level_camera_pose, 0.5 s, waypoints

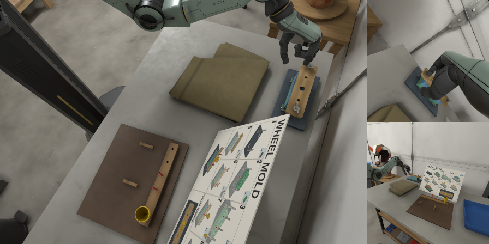R 309 621 481, 4 94 -33, 95 -14 -28, 24, tips 19 26 148, 19 87 150, 8 52 90, -13 48 79. Base. Camera 714, -9 91 40, 99 10 0
R577655370504594467595486472024t500500500i500500500m500500500r500500500 B500500500

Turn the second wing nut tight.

R586656368504594467595486473023i500498500m500500499 B500500501
